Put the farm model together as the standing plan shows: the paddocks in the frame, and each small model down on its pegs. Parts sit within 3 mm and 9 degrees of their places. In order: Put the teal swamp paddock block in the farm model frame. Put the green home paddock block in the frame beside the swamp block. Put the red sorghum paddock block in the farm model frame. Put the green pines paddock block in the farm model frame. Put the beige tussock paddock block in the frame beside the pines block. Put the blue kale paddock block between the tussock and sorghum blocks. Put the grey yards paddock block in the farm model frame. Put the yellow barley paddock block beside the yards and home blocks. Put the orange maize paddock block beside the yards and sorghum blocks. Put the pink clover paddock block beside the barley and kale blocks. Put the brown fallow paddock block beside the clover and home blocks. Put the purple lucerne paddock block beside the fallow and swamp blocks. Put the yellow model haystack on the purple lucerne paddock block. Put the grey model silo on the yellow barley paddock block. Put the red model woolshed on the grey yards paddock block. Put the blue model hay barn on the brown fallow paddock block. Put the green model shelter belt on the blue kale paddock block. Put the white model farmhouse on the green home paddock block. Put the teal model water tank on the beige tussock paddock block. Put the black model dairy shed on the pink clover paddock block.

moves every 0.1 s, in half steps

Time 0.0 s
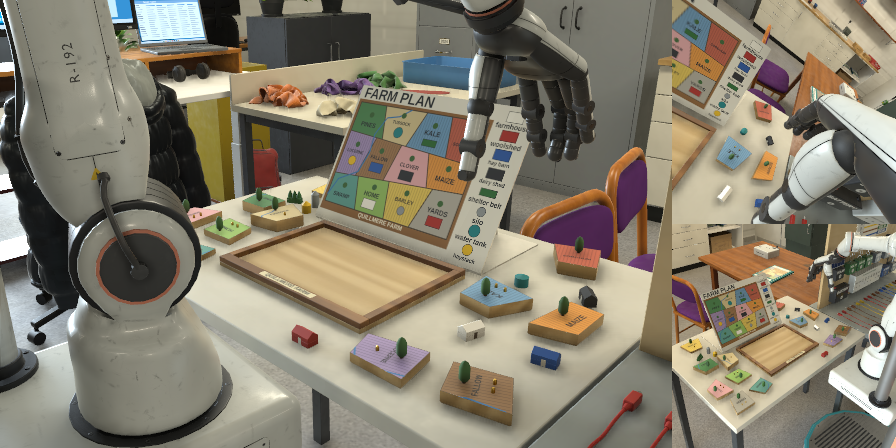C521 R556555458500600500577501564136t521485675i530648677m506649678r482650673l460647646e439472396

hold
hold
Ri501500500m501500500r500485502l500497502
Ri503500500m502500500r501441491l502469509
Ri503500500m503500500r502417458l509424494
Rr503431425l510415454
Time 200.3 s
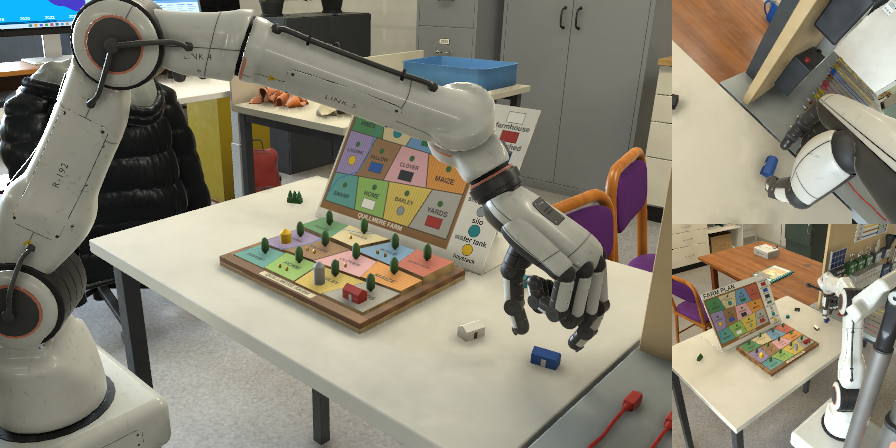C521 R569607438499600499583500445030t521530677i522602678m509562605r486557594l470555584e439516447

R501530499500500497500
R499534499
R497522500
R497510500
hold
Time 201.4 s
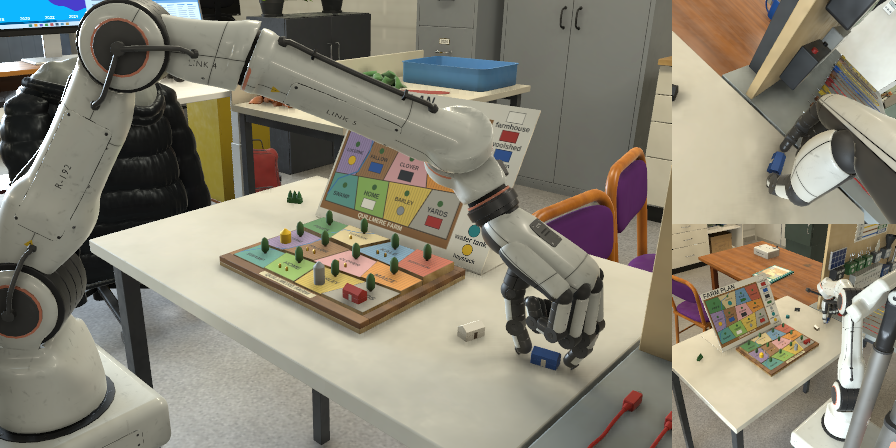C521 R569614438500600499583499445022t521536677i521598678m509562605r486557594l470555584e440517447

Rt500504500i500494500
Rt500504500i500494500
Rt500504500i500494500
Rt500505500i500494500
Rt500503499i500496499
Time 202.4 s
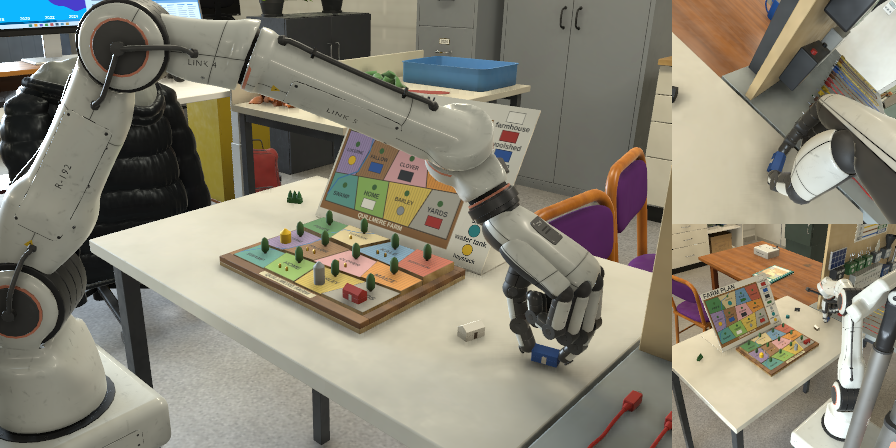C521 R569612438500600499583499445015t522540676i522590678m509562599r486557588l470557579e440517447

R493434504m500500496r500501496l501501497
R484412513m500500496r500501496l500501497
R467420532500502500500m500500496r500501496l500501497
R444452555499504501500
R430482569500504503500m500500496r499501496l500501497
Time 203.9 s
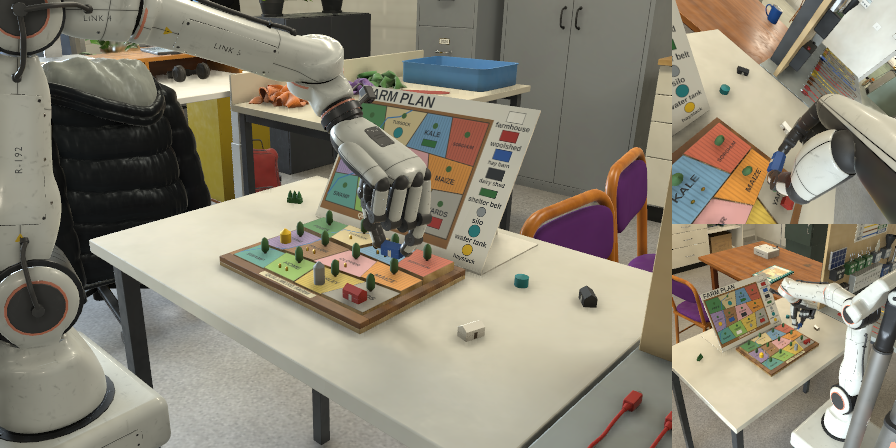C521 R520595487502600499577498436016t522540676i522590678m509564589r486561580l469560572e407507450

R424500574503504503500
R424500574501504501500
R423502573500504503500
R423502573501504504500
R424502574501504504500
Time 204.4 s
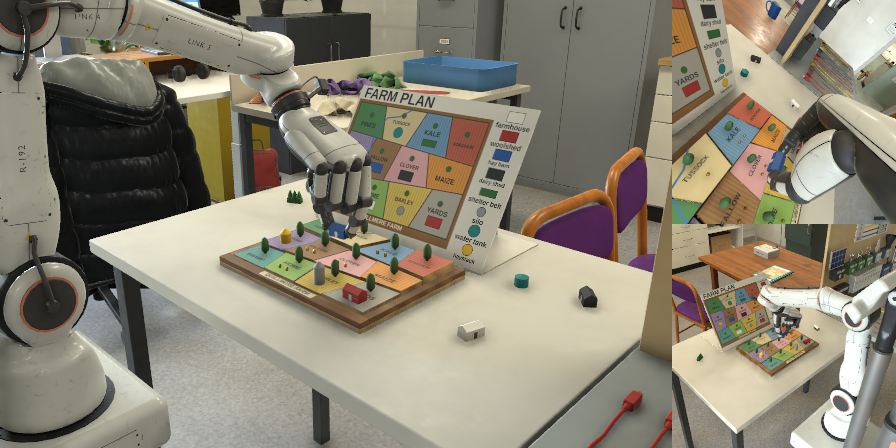C521 R499595507502600499574498433016t522540676i522590678m509564589r486561580l469560572e403506450

R431510567501504504500
R441524557501504504500
R459532541
R480534520
R493528504
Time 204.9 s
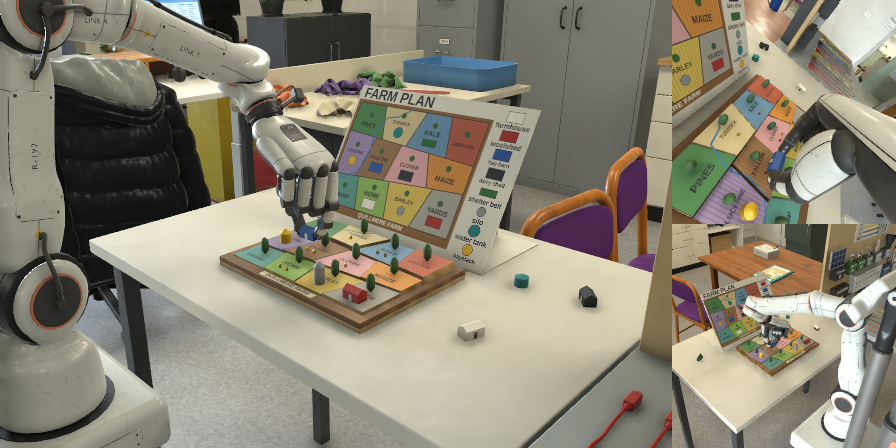C521 R488602519501600499572498431016t522540676i522590678m509564589r486561580l469560572e405507455

hold
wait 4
R501500499
hold
hold
hold
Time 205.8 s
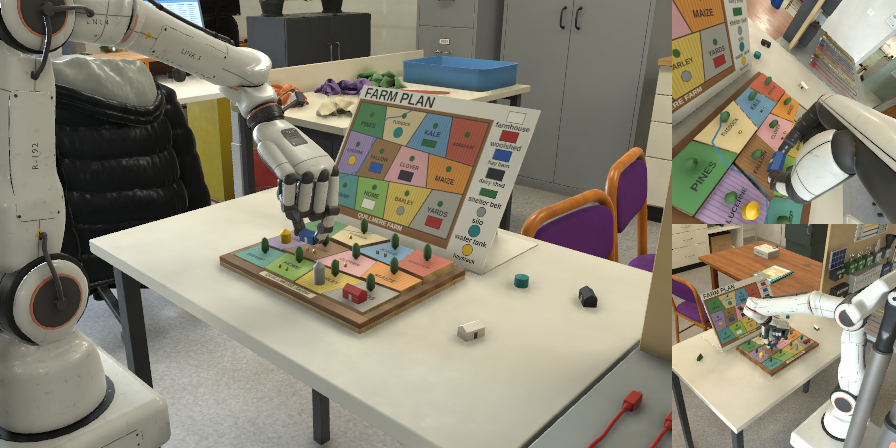C521 R488603519501600499572499431016t522540676i522590678m509564589r486561580l469560572e406507456

R500508497500502500500
R503516497
R503514497499502499500
R500508497
R499506499
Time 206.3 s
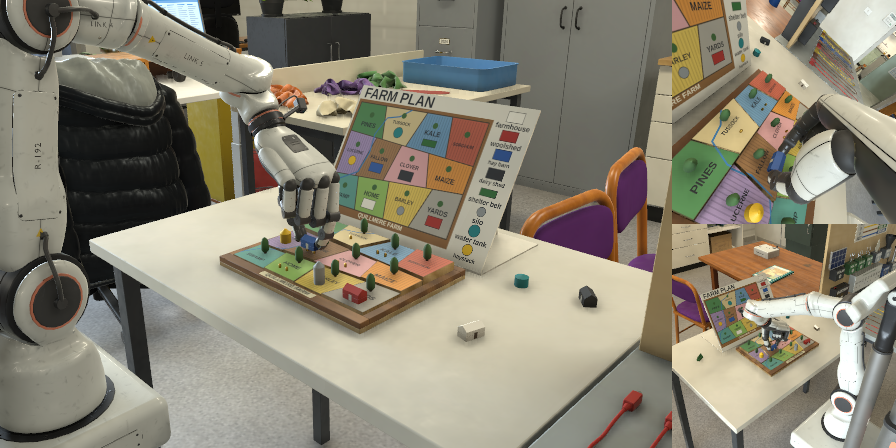C521 R488606518501600499571498430016t522540676i522590678m509564589r486561580l469560572e406507457

R500506500
R499506499
R500506497
hold
hold
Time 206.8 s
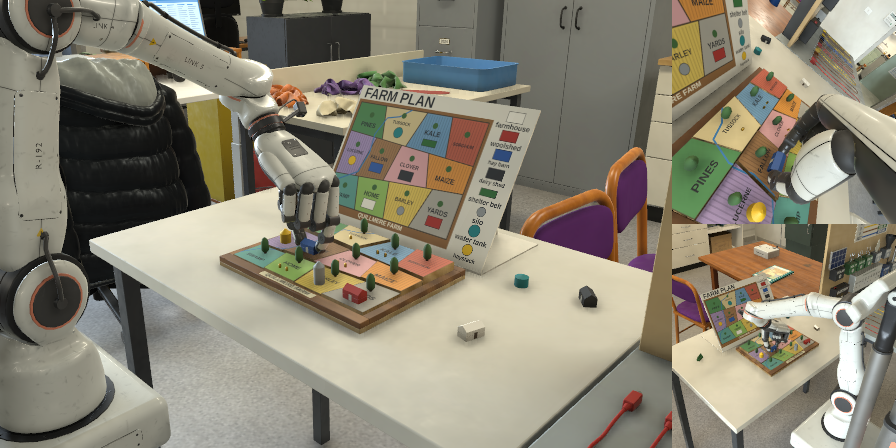C521 R488607518501600499571498430016t522540676i522590678m509564589r486561580l469560572e407507457

hold
R500500497t500505499i500495499
R500502497t500501500i500499500
Rt500499500i500501500
Rt500498500i500502500
Rt500498500i500502500
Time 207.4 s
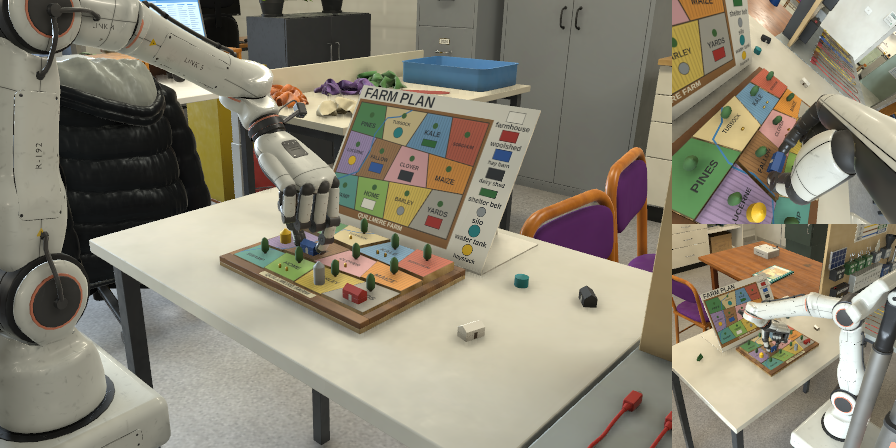C521 R488608518501600499571498430019t521538677i522592678m509564589r486561580l469560572e407507457

R500498500t500498500i500503500
R500496500t500493500i500509500m500497504r500499502l501497503
R499492499m500499505r500497509l501497505
R499484499t500496500m499499512l501497508
R499476499m500499510r500499504l500499506
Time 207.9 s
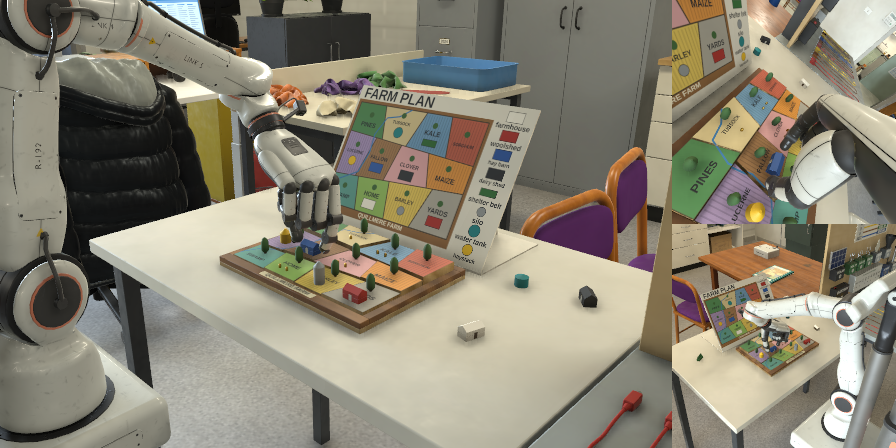C521 R488606518501600499571498430029t521531677i522601678m509562596r486558587l470556578e406507457

R500472497m500500508r500500503l500499505
R500468503r500500503
R498462524501496501500m500501503l501500503
R492462549500492500500r500500503
R489476572499490501500r500500503
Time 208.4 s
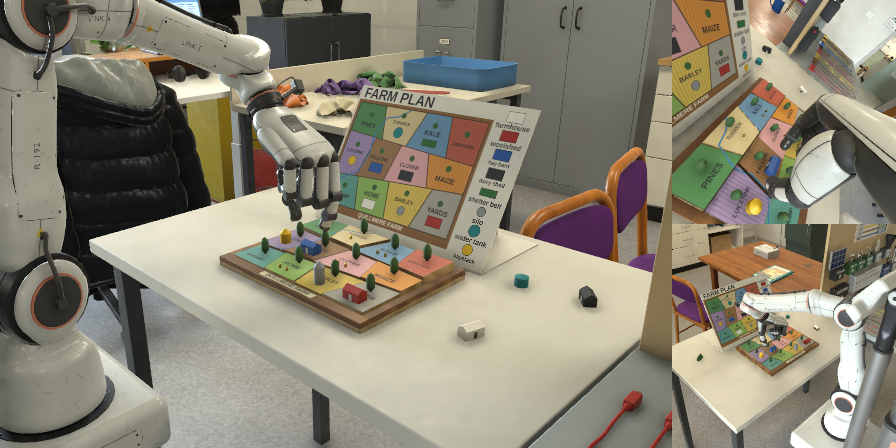C521 R487597524501600499573498432030t521531677i522602678m509562605r486558592l470555584e406507457

R486490589500488500500
R485500596501486501500
R483500597501486501500
R486500597503486500500
R486500597503484500500
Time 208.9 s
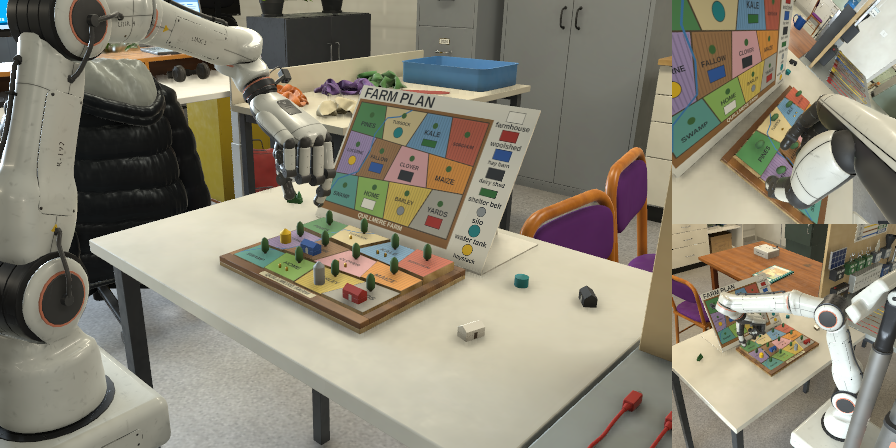C521 R484595550501600498581498441030t521531677i522602678m509562605r486558594l470556584e411512473

R485500596503484500500
R485500596503486500500
R486500597503486500500
R485500596504486501500
R485498596504484501500
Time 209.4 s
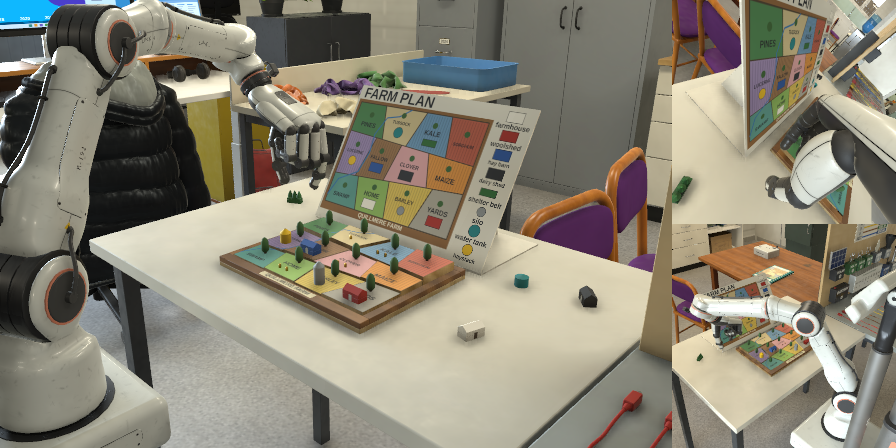C521 R479596577501600498588499452030t521531677i522602678m509562605r486558594l470556584e414521491

R485498596503484500500
R485500596503486500500
R486506592504486501500
R491524576504488501500
R494538557504492499500
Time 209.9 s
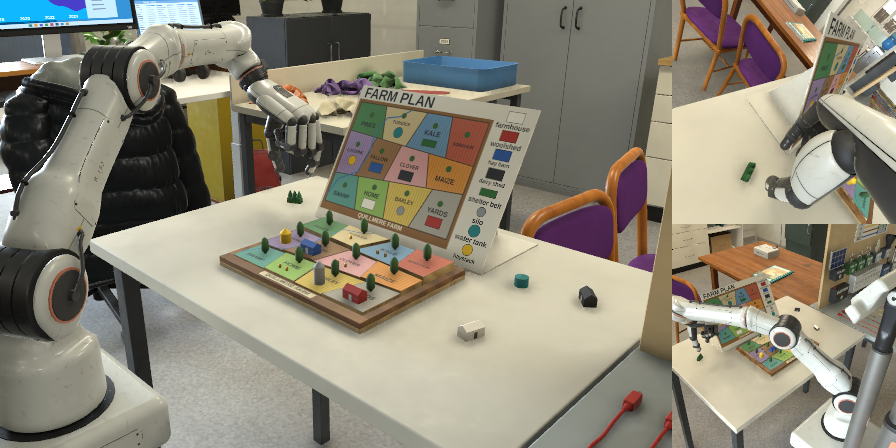C521 R476597600500600498593499463030t521531677i522602678m509562605r486558594l470556584e416537510

R497540531504494499500
R498532510
R500518500
R500504497
hold
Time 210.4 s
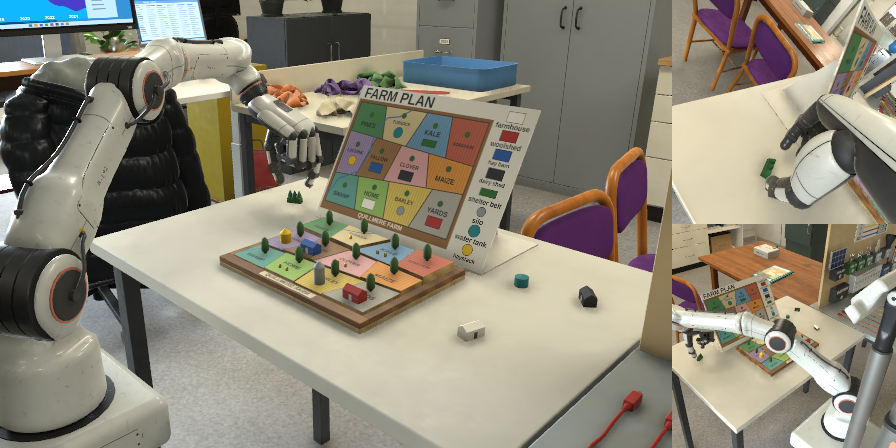C521 R475606606500600500594499466030t521531677i522602678m509562605r486558594l470556584e416540512

hold
R501520496500504500500
R500538494500506500500
R499544496
R500532497
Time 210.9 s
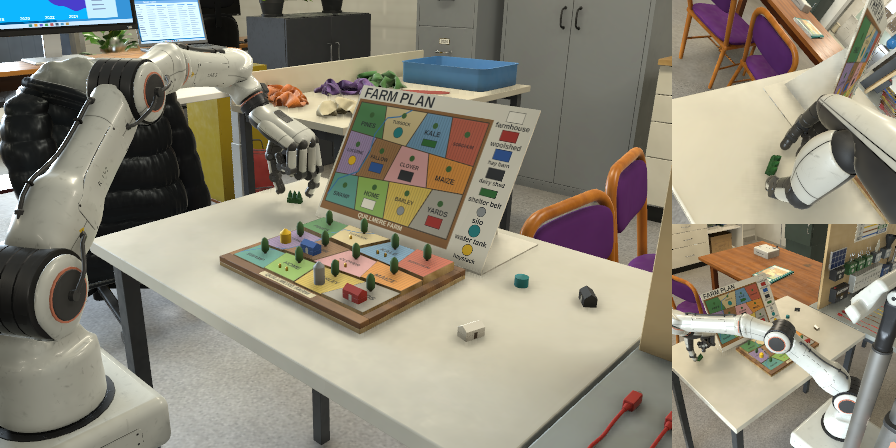C521 R475612606500600500593500464030t521531677i522602678m509562605r486558594l470556584e416541513

R500518497
hold
hold
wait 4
R500496497
hold
